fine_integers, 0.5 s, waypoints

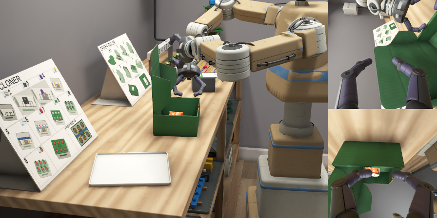R 425 -113 888, -1 62 -78, -100 -2 0, 44, tips 0 -30 130, 0 30 130. L 473 16 1095, 53 -82 -22, -14 17 -98, 48, tips 0 32 146, 0 -32 146. Base. Camera 276 1747 1409, 13 -95 -29, -99 -13 0
42502,-11260,88769,-18522,18229,6509,4366,0,-3023,12978,0,3003,13017,47285,1552,109486,-6542,21187,-17144,4782,0,3212,14591,0,-3229,14631,0,0,0

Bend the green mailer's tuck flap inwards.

42420,-11572,87172,-18524,18229,6498,4393,0,-3022,12978,0,3015,13094,53551,753,109042,-13114,20785,-19389,4857,0,3228,14594,0,-3236,14625,-3,20,-2
